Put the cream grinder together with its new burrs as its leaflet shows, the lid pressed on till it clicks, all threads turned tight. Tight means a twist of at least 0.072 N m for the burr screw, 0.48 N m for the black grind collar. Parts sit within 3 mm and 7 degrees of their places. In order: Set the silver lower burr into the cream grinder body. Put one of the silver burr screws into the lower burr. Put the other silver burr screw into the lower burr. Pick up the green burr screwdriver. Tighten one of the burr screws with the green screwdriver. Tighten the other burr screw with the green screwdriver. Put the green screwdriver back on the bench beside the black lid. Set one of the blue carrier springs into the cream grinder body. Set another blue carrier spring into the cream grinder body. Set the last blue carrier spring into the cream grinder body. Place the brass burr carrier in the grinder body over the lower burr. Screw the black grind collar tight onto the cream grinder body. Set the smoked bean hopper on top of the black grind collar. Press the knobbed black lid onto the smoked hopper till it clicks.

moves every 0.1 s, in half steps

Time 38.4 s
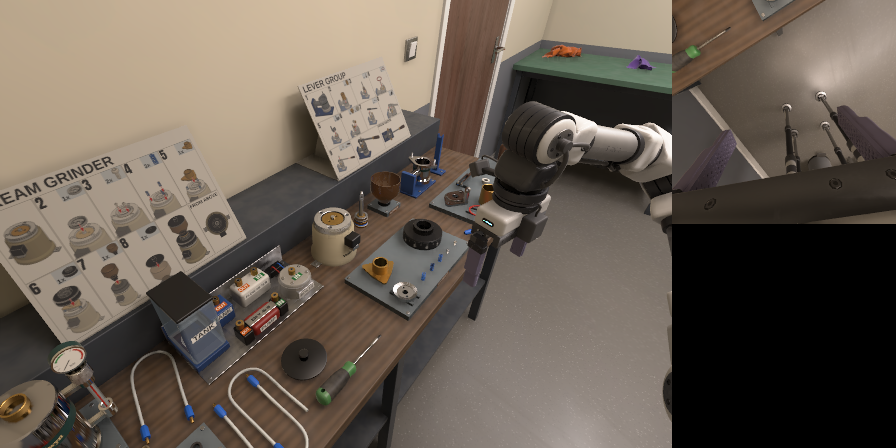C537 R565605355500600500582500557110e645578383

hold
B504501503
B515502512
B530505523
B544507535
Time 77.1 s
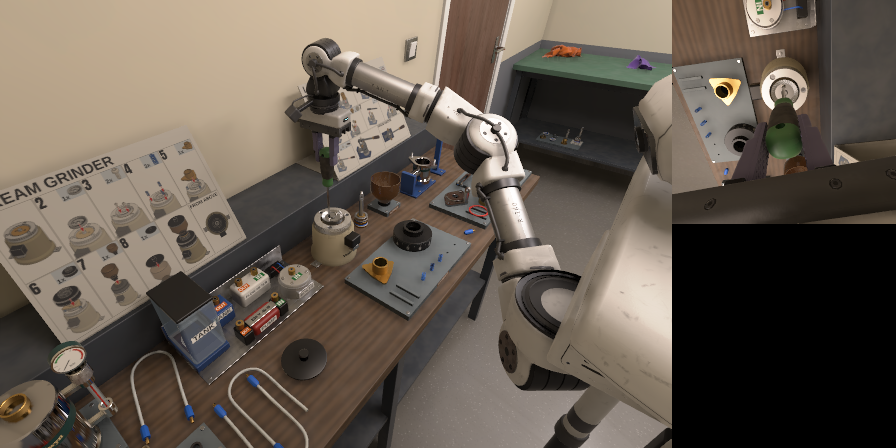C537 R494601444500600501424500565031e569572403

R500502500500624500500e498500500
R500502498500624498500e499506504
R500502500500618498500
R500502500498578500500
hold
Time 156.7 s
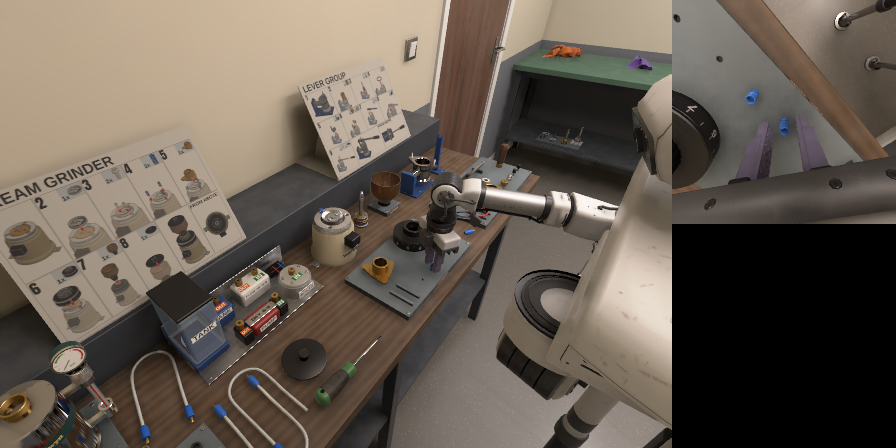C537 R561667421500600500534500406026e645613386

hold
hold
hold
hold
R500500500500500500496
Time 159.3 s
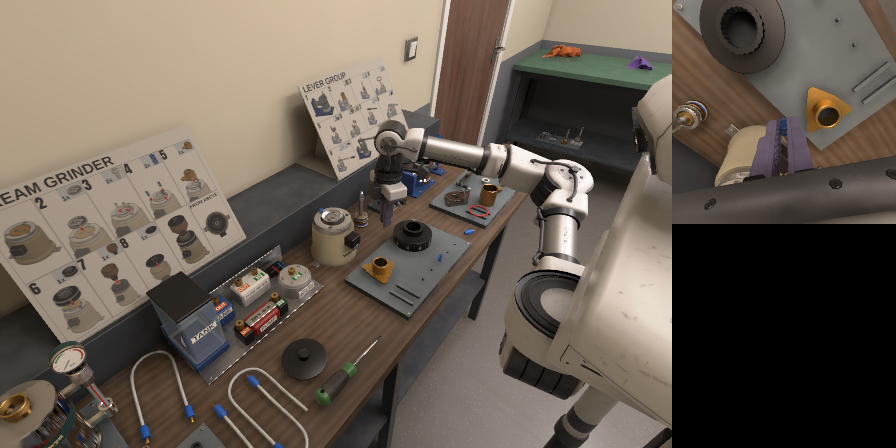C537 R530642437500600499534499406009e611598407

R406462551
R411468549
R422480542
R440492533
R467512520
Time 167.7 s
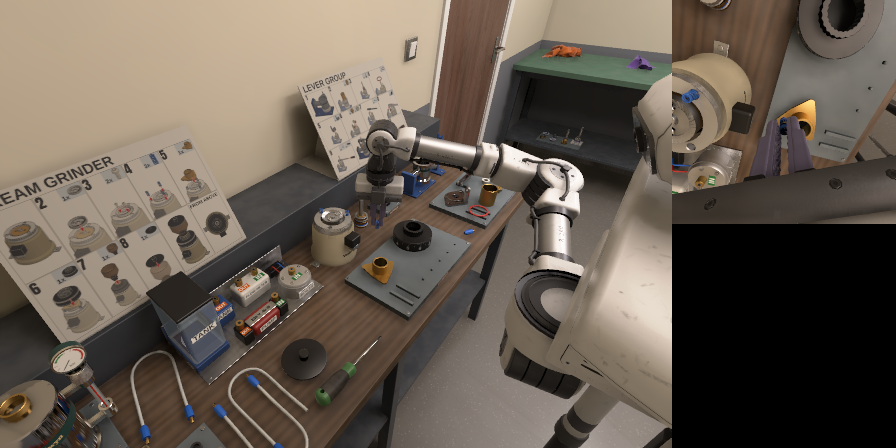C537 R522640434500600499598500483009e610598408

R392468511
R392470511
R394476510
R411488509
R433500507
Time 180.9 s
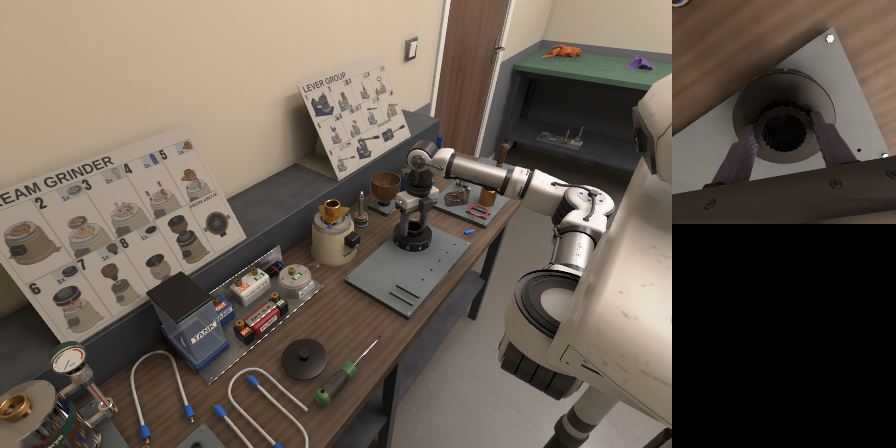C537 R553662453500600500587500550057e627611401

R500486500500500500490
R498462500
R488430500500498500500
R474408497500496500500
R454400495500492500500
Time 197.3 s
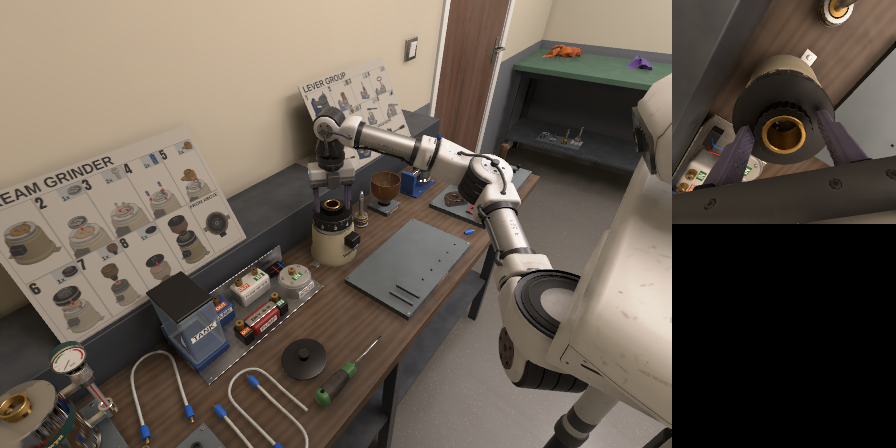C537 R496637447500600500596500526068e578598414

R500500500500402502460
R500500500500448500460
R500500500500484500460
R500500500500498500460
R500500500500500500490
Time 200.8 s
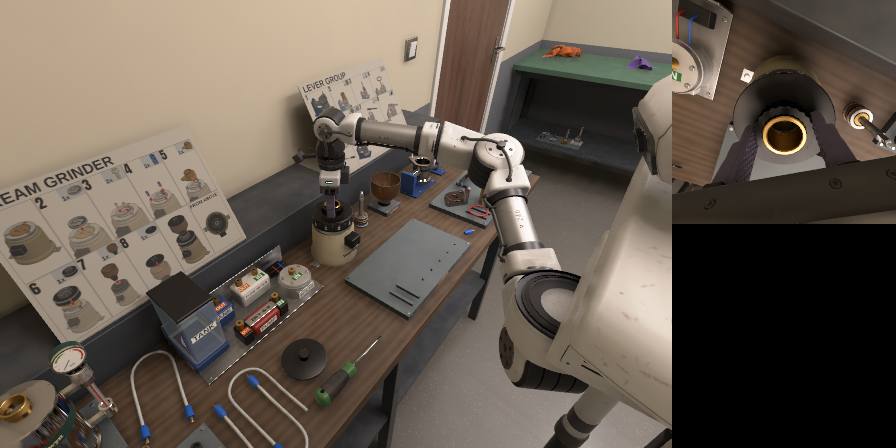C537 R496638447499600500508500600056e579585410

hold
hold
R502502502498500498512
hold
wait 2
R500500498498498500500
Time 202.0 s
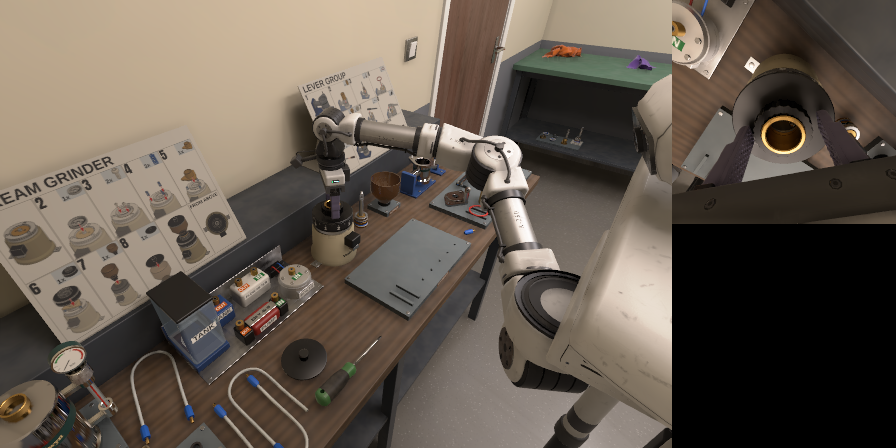C537 R496637447500600499471501596068e579587411

R500500500500388502500
R500500500500386500500
R500500500500386500500
R500500500500386500500
R500500500500386502500
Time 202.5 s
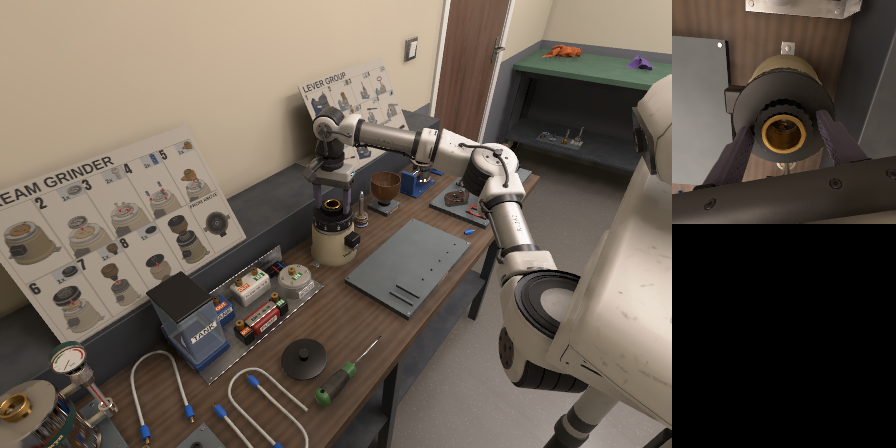C537 R496637447500600499404501529068e579592412

R500500500500386502500
R500500500500386502500
R498500500500386500500
R500502500500386500500
R500502500500386500500
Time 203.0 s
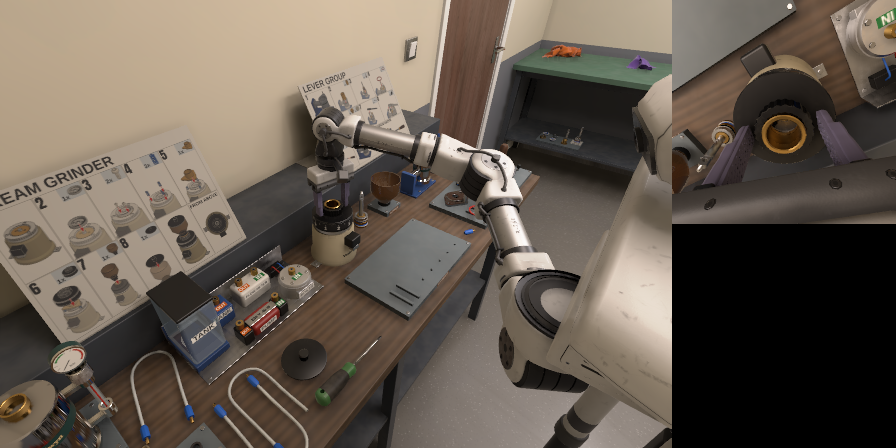C537 R496638447501600499423500437068e578596414

R500500500500410502460
R500500500500452502460
R500500500500486500460
R500500500500498500460
R500500500500500500490
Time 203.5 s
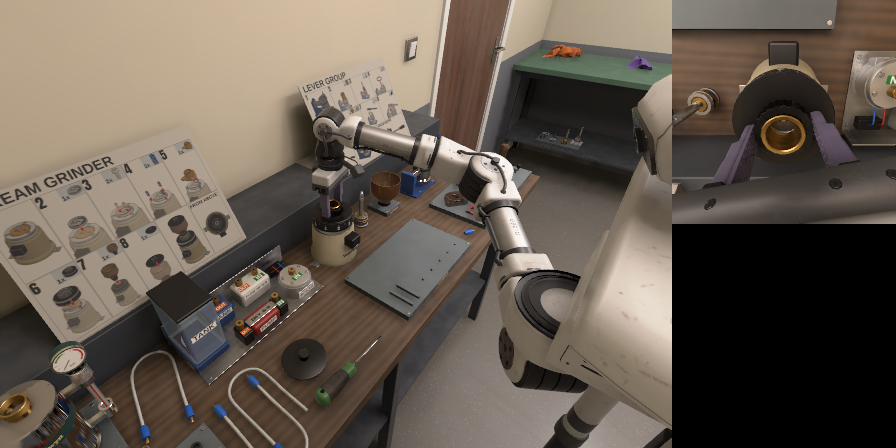C537 R496638447500600499455499411056e578597414

R500500500502500500490
R500500500500526500490
R502500502500570498500
R502502502500608498500e500492498
R502502502500622498500
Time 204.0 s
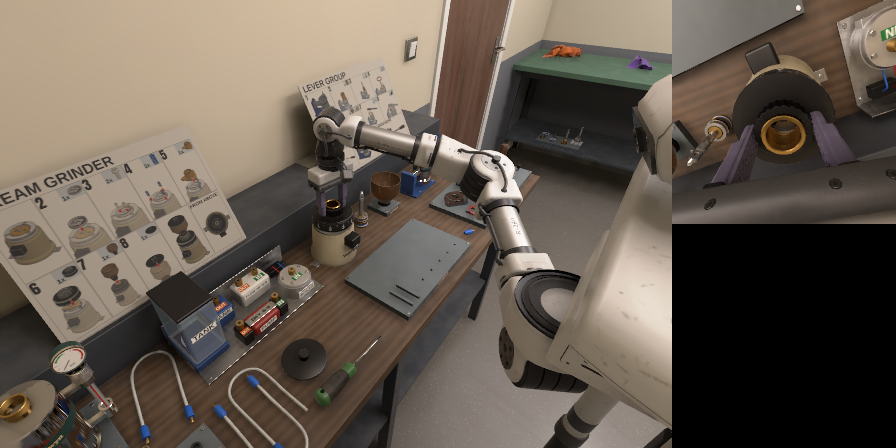C537 R496638447500600499417499444056e579596414

R502502500500622498500
R500502500500622498500
R500502500500622498500
R502502500501622496500
R502502500499622496500
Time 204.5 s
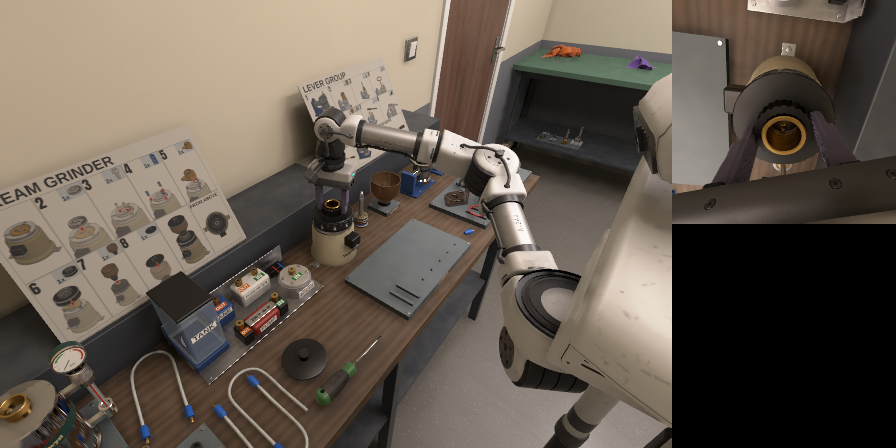C537 R496638447499600499406499535056e579592412

R502502500499622496500
R500502500499598496500
R500502500499554496500
R500500500498518498500
hold
hold
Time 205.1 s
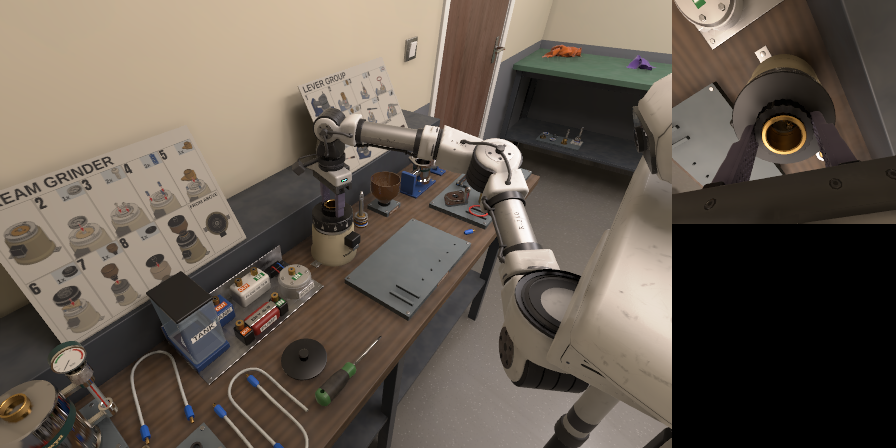C537 R496638447499600500445500583056e579589411

R500500500498504500512
hold
hold
hold
hold
R498500500500502500500
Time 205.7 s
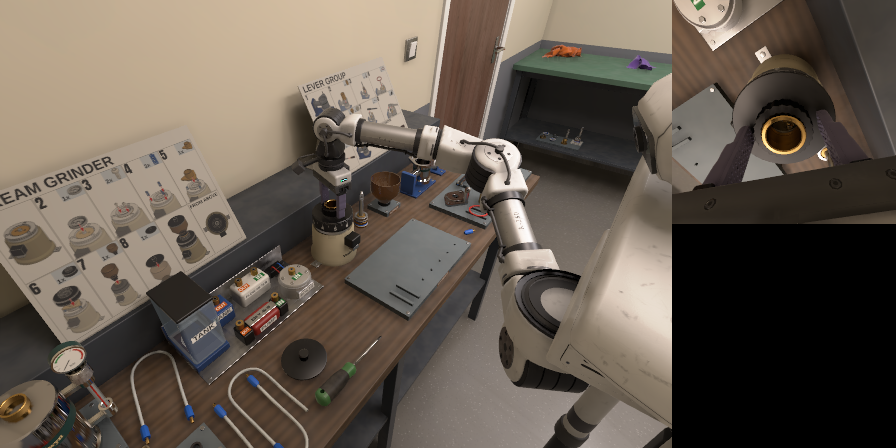C537 R496638447500600499446501584068e579589411

R500488500
R500466500
R500448500
R498442500
R500456500
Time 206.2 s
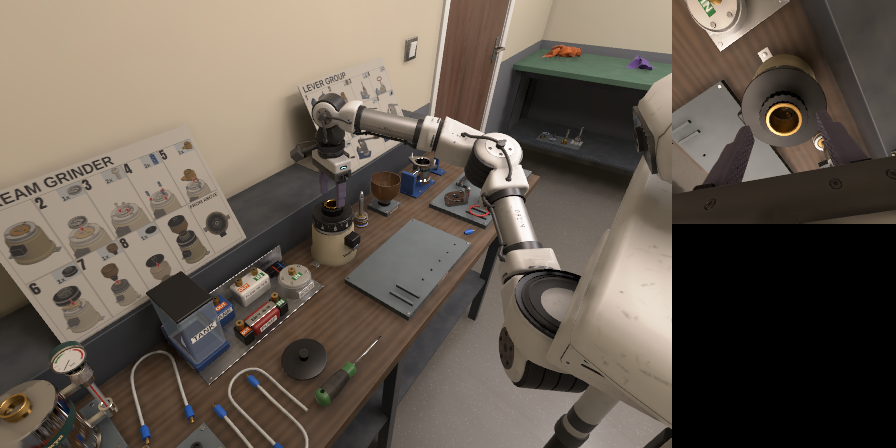C537 R496628447499600499447500585068e578585410

R500476500
hold
hold
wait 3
B499494500
B499485500
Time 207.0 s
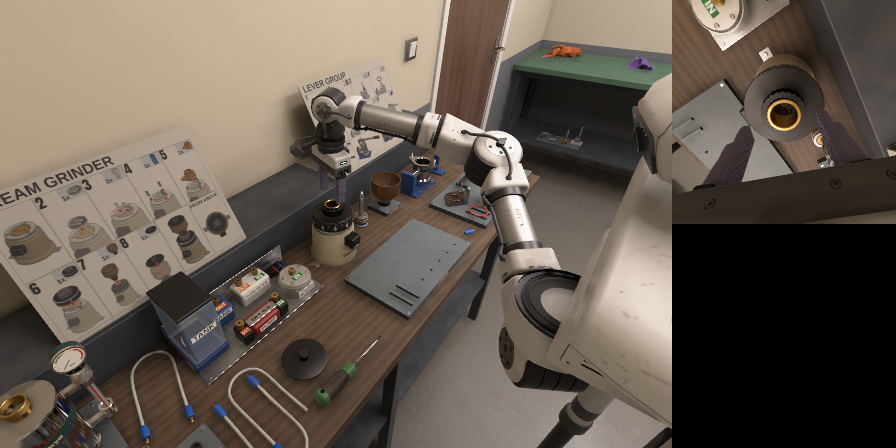C537 R496626447500600499447500585068e578584410

B500475500
B500468500
R500502502 B500465500
B500467500
B500473499
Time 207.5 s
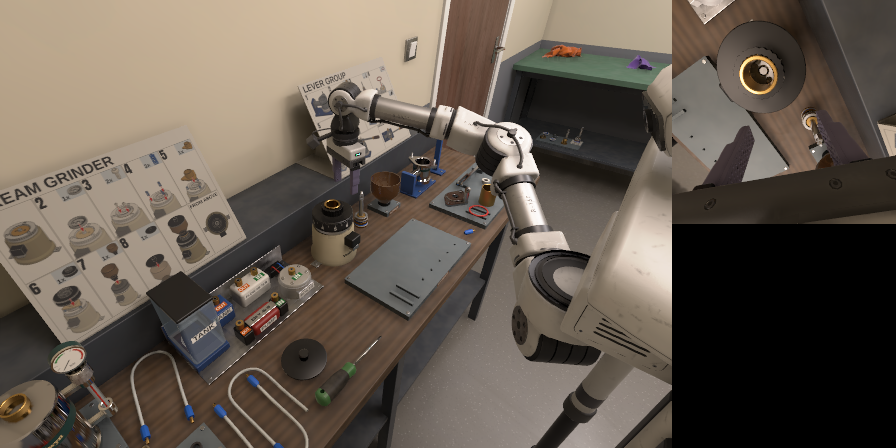C537 R506626458499600499447500585068e587584421

B500483499
hold
hold
hold
hold
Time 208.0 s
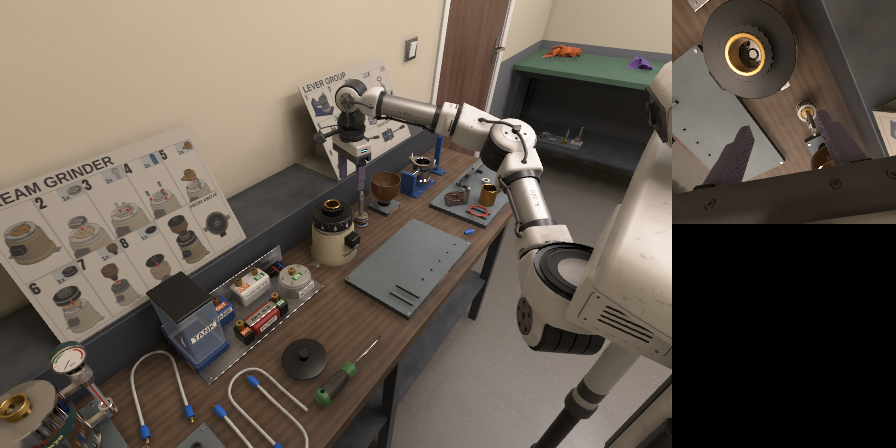C537 R509626462499600499447500585068e590584424

hold
hold
hold
R510494512500500500540
R523490529500500500540
R540496553500502500540
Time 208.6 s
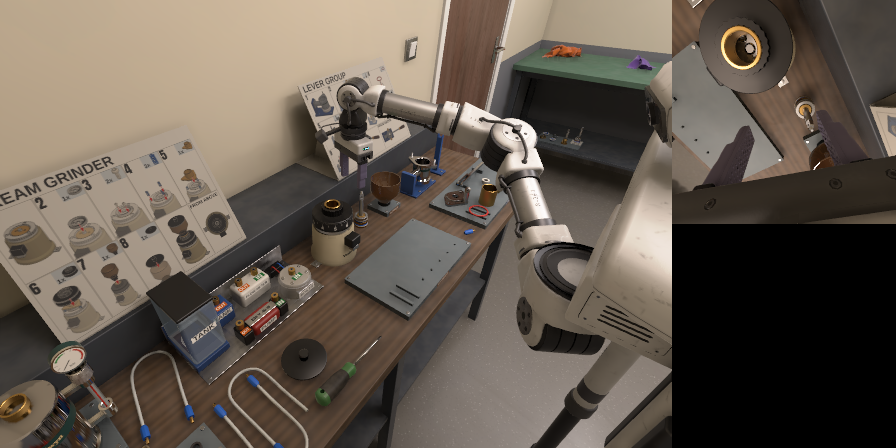C537 R511625464499600499447500585068e591584424

R553508572500502500540
R563520582500504500540
R565526584502504500526
R565532582
R563536582
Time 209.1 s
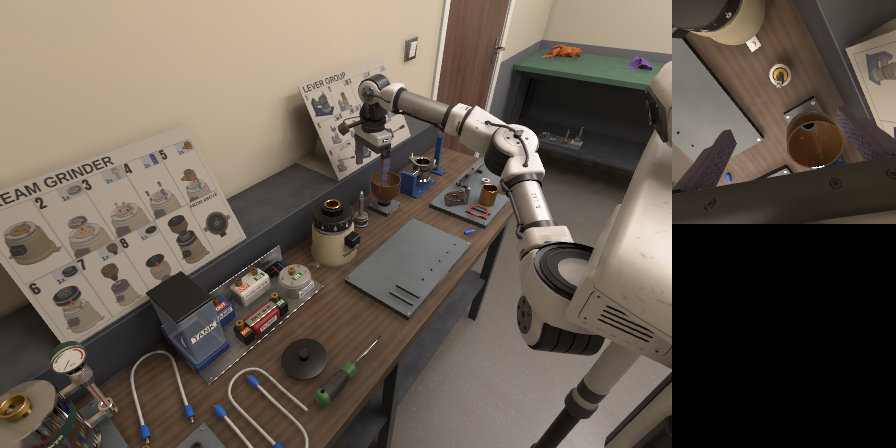C537 R524629482499600500449500586110e593588426

R560540579500502498500
R555542574
R540540555
R526534534502502500500
R511520515
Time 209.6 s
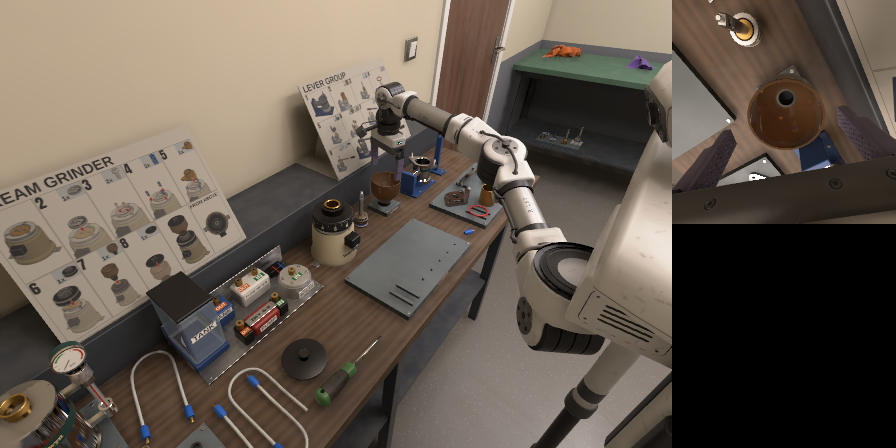C537 R537640499500600499450500586110e591595428

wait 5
R498500500
hold
R498500500
hold
hold
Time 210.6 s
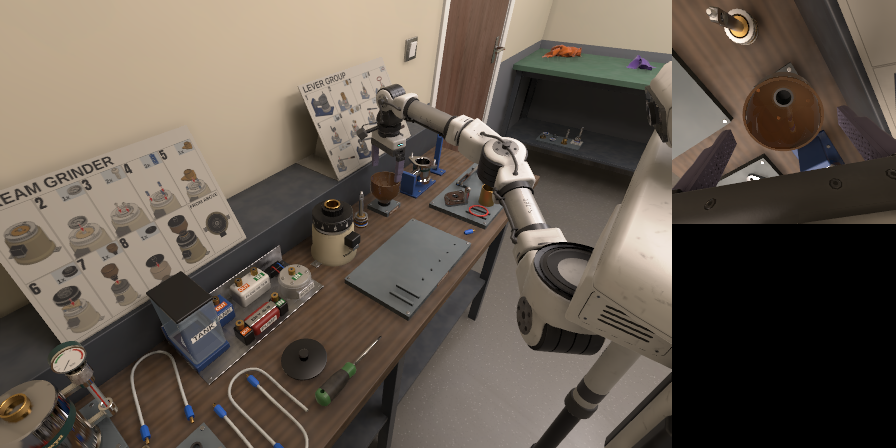C537 R537641500499600500450500587110e592596428

R500522500
R500544498
R500558498
R500550500
R500532500
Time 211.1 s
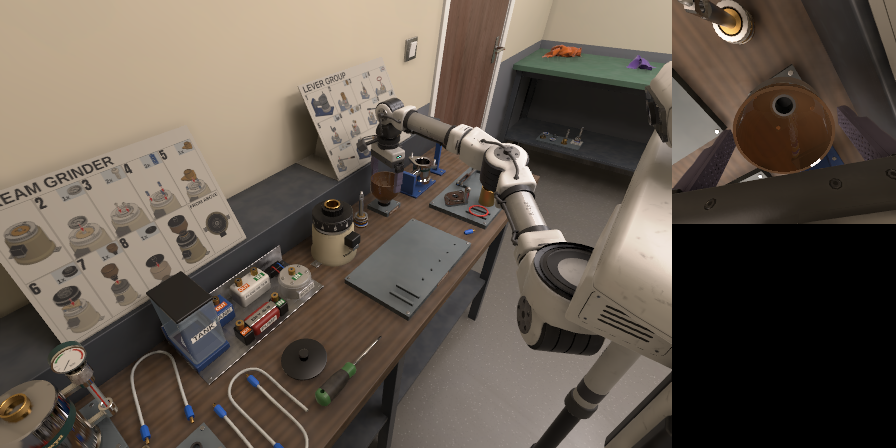C537 R537651500500600500450500587110e594600429

R500514500
hold
hold
R500500500500500500495
hold
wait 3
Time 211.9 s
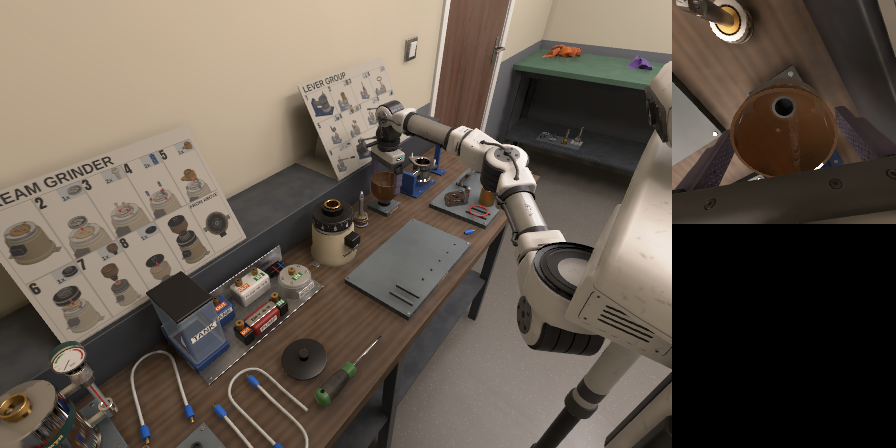C537 R537652500500600500450500587105e594601430

R500500500500500500495
hold
R500500500500500500495
hold
R498500500500500500495
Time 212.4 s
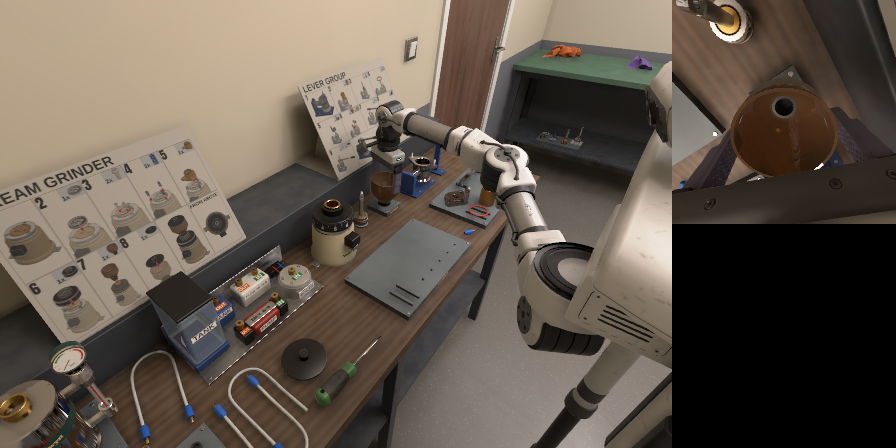C537 R537652500500600500450500587096e594601430

hold
hold
R500496500
R500478500
R498454500
R493424493
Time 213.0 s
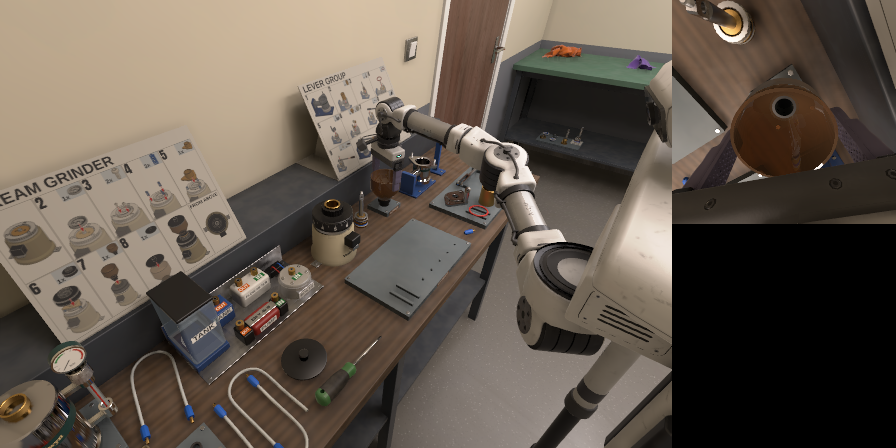C537 R537648500500600500450500587095e593599429

R487406483
R476400469
R464404454
R451416441
R444426432
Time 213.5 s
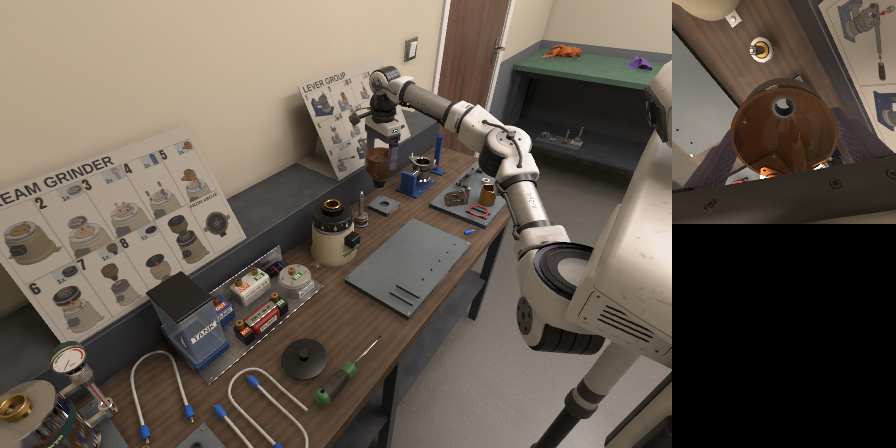C537 R532627493500600500450499587095e590587426

R440438425
R436446420
R433454417
R431460415
R429468415
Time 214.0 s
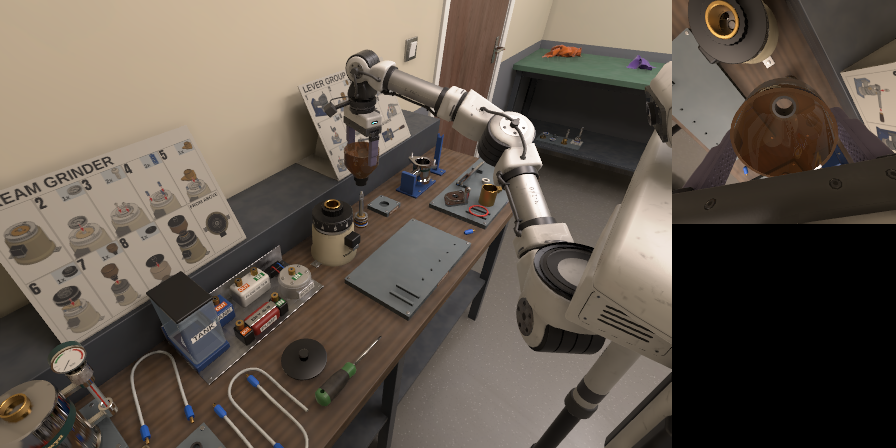C537 R514612471500600500450500587095e587578422

R430474413
R430482413
R433488415
R446496432
R462502454
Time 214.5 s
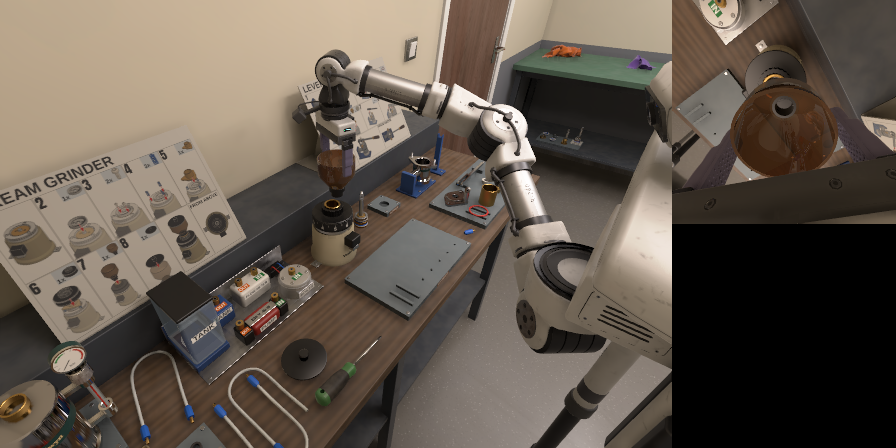C537 R499608451500600500450500587095e580574419

R480504476
hold
R500500500
hold
hold
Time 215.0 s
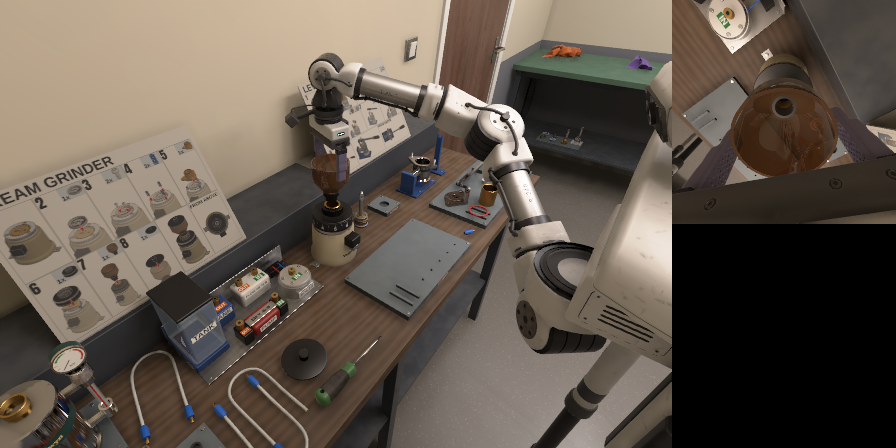C537 R495609447500600500450500587095e578574418

hold
R502510500
R504522499498500500500
R504528499
R500524500
R498520500
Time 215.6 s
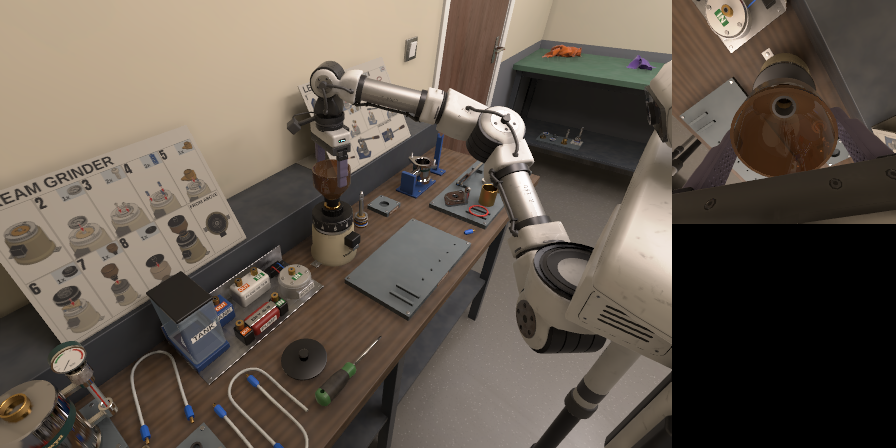C537 R496613447500600499450501587095e580576420

R500518500
R500512500
R500504500
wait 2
R500500500500500500515
hold
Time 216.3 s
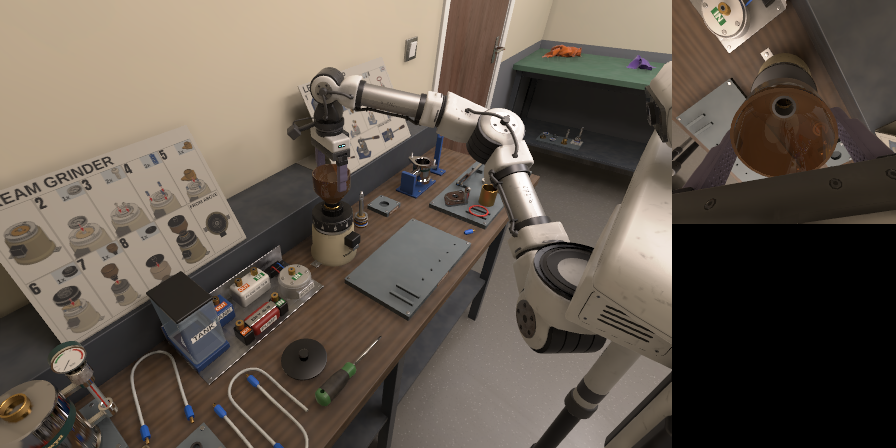C537 R496616447500600499450501587095e580577420

hold
hold
hold
hold
R500488500
R500466500
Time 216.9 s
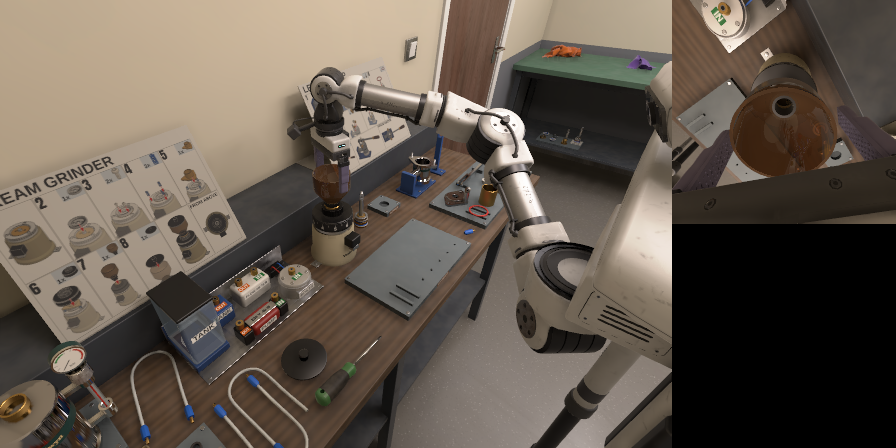C537 R496615447500600499450501587110e580576420

R498442498500500500495
R500430492500498500500
R495442473500494500500e490482488
R491468445500488500500e498500500
R484498417500480500495e506514509
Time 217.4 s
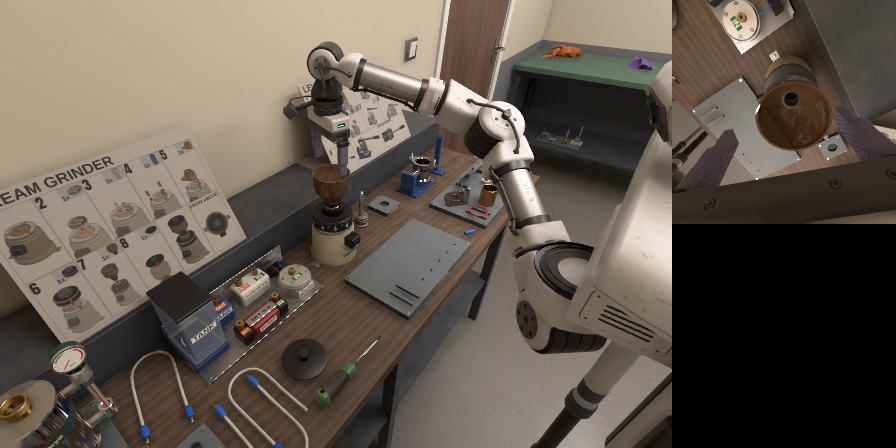C537 R495602441500600499447500585105e578572418

R483524403500478500495e510516510
R482544396500476500495
R482556396500476500495
R481562398500476500495
R481566400498478500495
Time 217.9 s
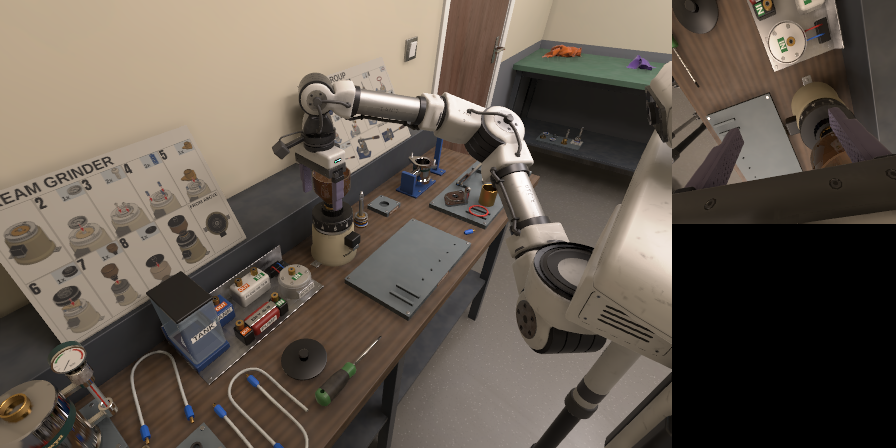C537 R491613416500600500431500572093e579576420

R483568401498478500495
R483570403498478500495
R482572405500478502495
R482574407500480502495e462532509
R484574407500480500495e450556515
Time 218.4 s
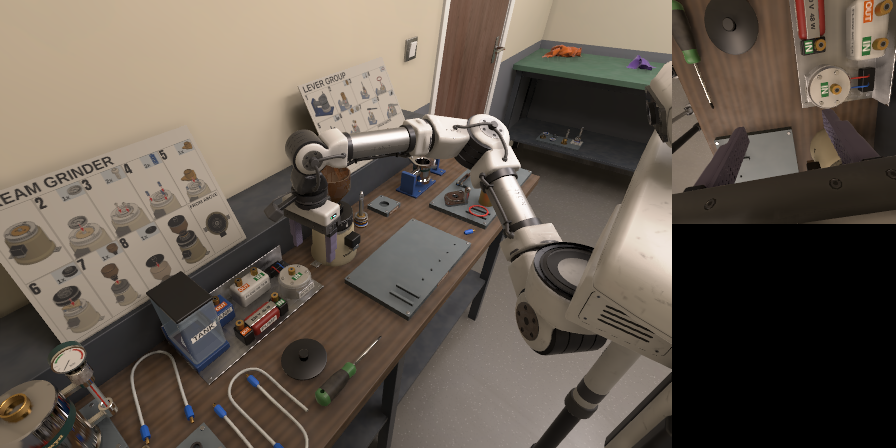C537 R487629394500600500419500559080e573581421

R483576409498480500495e443560511
R483578411498478500495e442548503
R485578411500480500495e442534495
R487578412500480500495
R484580415500482500495
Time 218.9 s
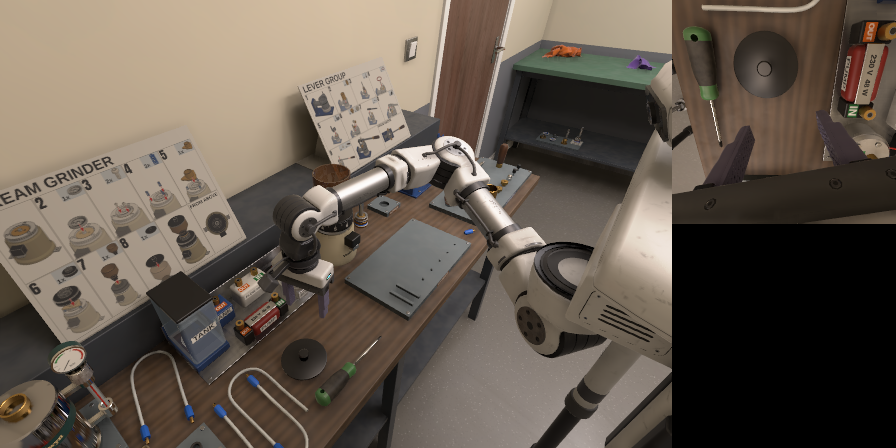C537 R483650370500600500410500543068e558592421

R487574430500484500495
R492560449500488500495
R496538471500492502495
R498518487498496502495
R498504498500500500495
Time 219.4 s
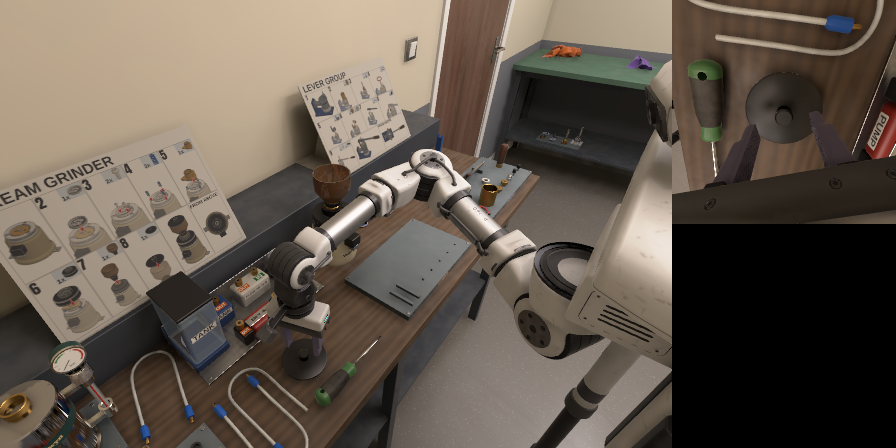C537 R481663358500600500406500534055e549597419

R500500502500500500495
R500498500500500500495
R500502500500500500494
R500516498
R498532498
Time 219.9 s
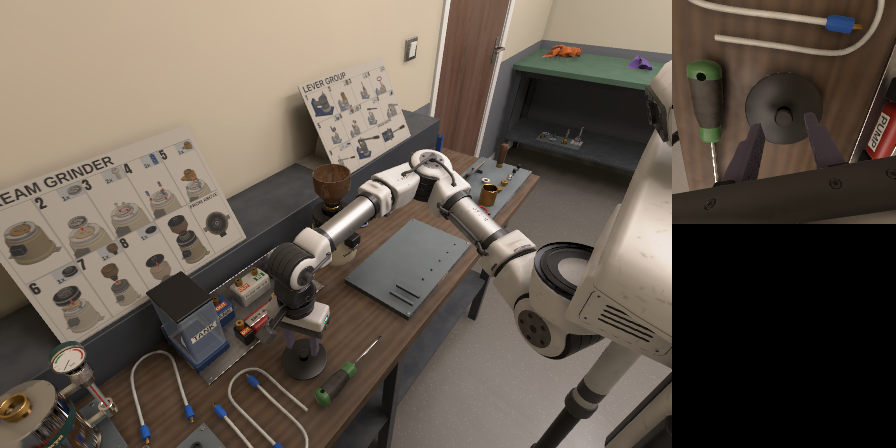C537 R481663358500600500406500534044e548598419

R500538498
R500534500
R500524500
R500512500
hold
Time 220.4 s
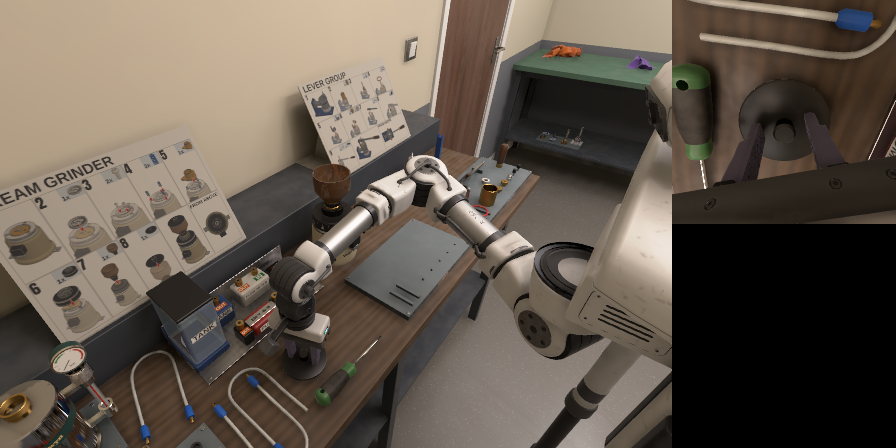C537 R481671358500600500406500534044e547601419

hold
R500500500500500500460
R500500500500500500460
R500500500500500500460
hold
R500500500500500500464
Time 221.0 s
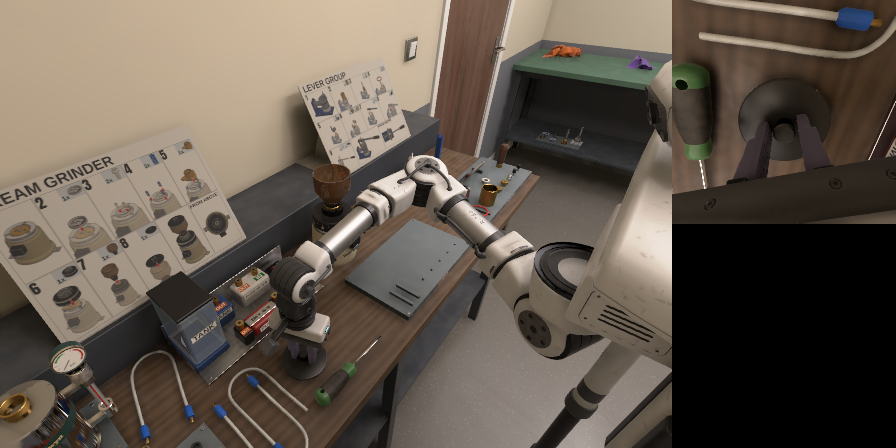C537 R481671358500600500406500534021e547601419

hold
R500496500
R500476502
R499450504
R502420513e520470502
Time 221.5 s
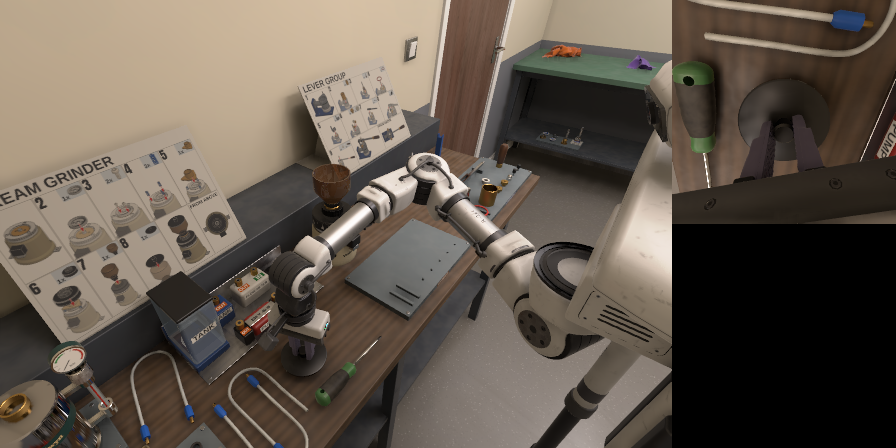C537 R481667358500600500406500534020e548598419

R505402525
R506394540
R508396551
R510402561
R513408570
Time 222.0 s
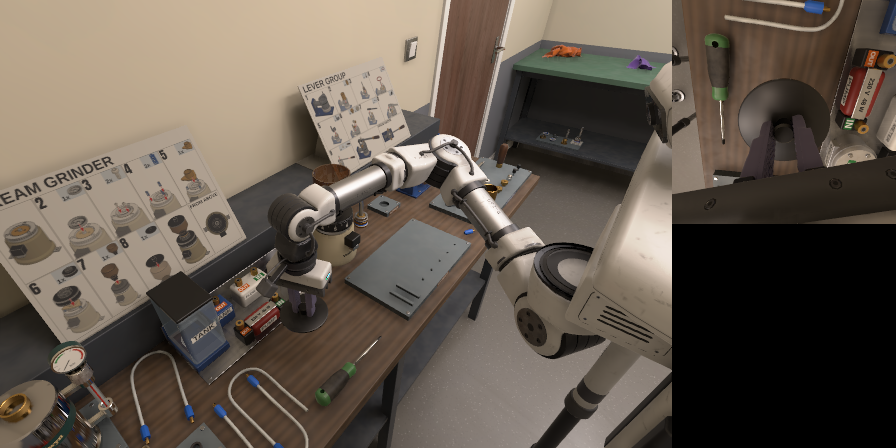C537 R483642368500600500406500534020e558589420

R513414578e547480509
R514420582500500500500
R515426587
R517430591
R516434593
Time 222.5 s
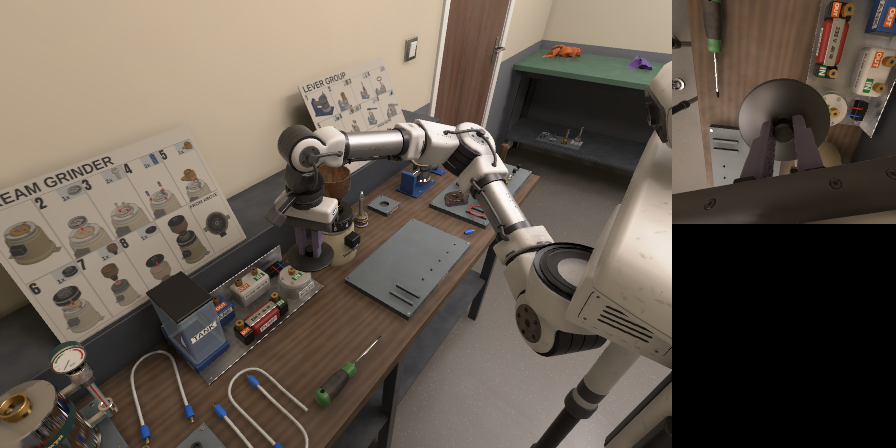C537 R486623387500600500406500534020e569584421

R518438595
R517442599500500500500
R519446602
R518450604
R518454605e510496500
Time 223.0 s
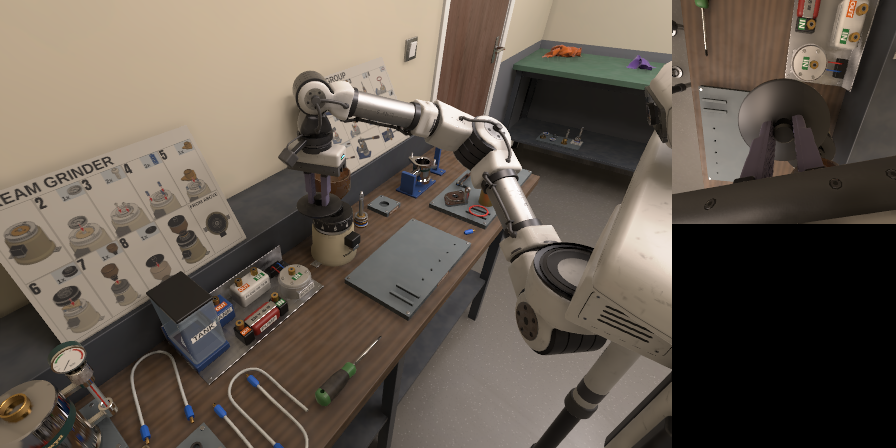C537 R490607414500600499406500534020e575581421

R519460608e502498500
R519468608
R519480608
R517492601
R513510576
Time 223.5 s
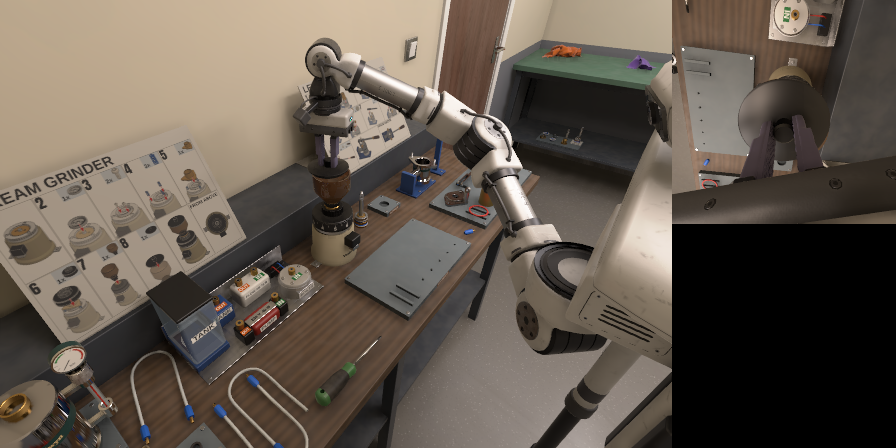C537 R495600441500600499406500534020e575580421

R507524544
R502522519
hold
hold
hold
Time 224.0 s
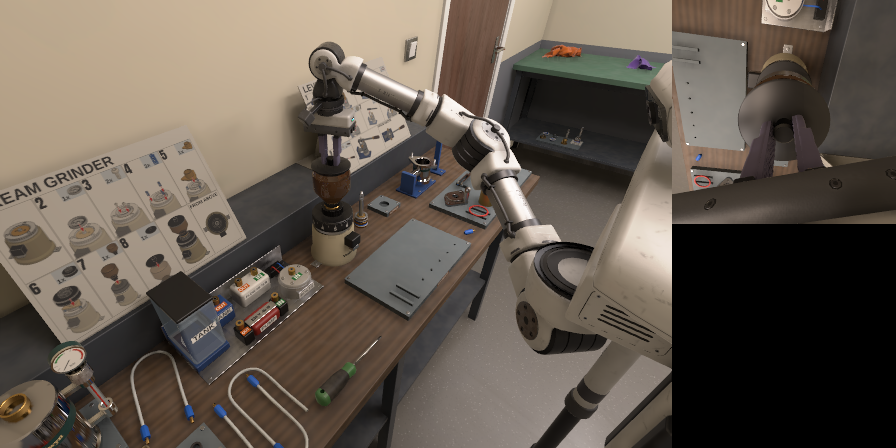C537 R496603447500600499406500534020e575582422

R500512500
R502524500
R502532500
R500530500
R500530500
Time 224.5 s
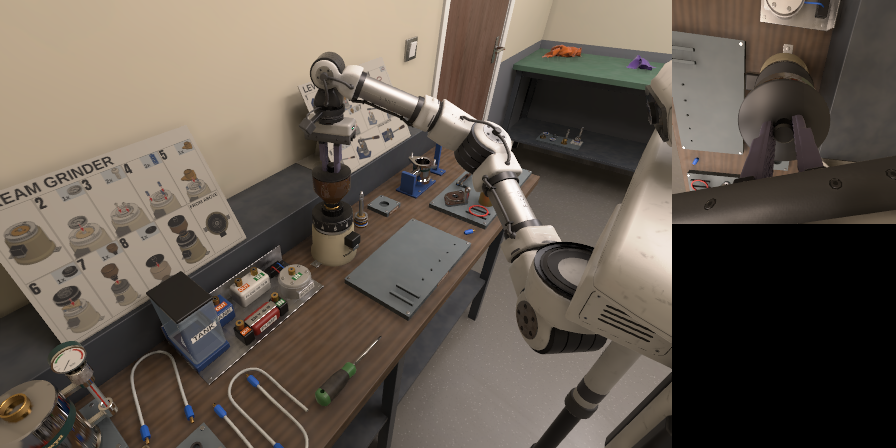C537 R496608447499600500406500534020e577584424

R500534500
R500536502498500500500
hold
R500526502
R500516502
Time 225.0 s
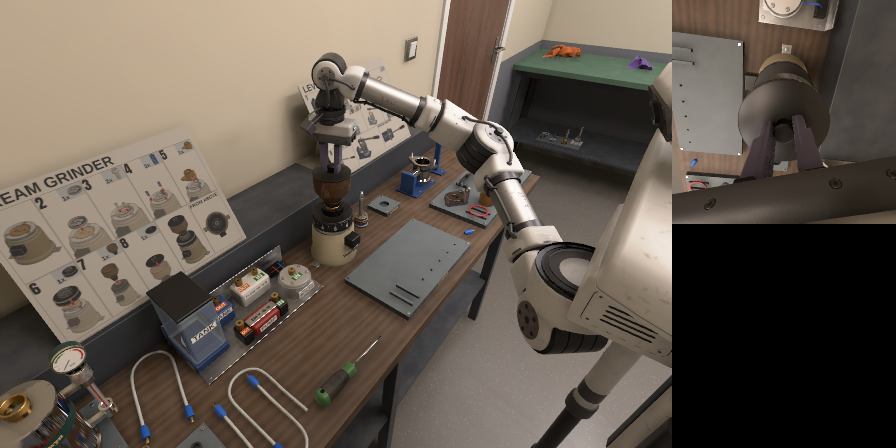C537 R496608446498600500406498534020e578585424

R500508502
R500502502
R500500500
hold
hold
R500492500
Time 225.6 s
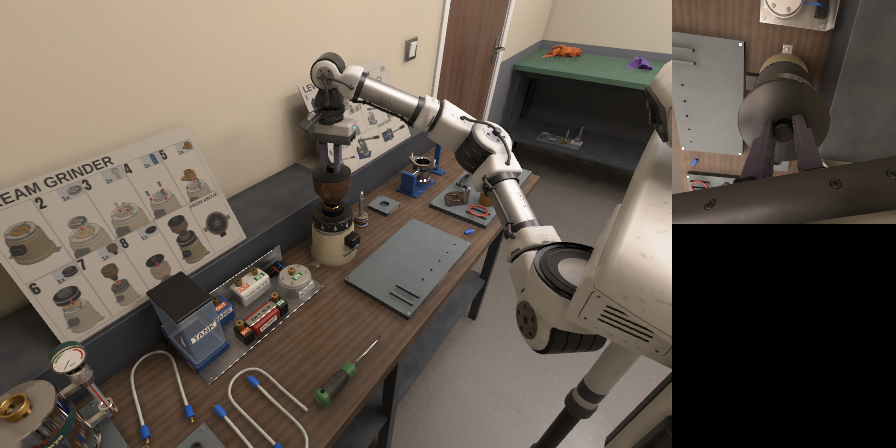C537 R496608447499600499406499534020e577584424

R500486500
hold
R502494500
hold
hold
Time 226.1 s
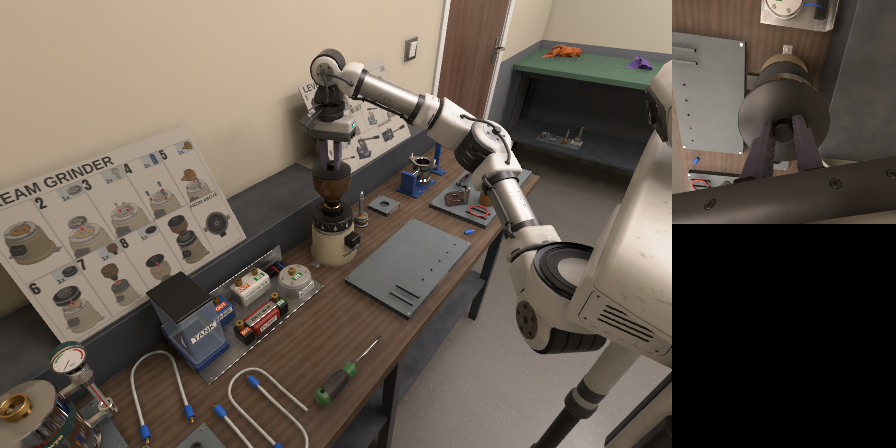C537 R496607447499600499406499534020e577584423

hold
R500506500
R500514500500500500520
hold
hold
R500502500
